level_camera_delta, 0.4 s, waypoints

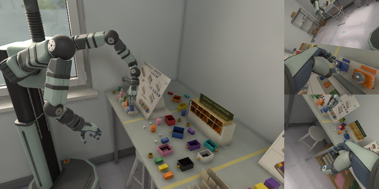R -231 608 703, 0 100 0, 82 1 57, 48, tips 13 9 105, 20 69 105, 6 70 105, -8 33 55. L -56 626 1095, -1 100 0, 7 0 100, 27, tips 13 -19 104, 20 -59 106, 5 -59 105, -9 -34 54. Base. Camera 708, 1 46 89, 100 -2 0

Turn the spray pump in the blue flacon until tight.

R500500500500500500501t500500500i500499500m500500500r500500500 L499502500501402500501t500500500i499500500m500501500r500501501 B500500500
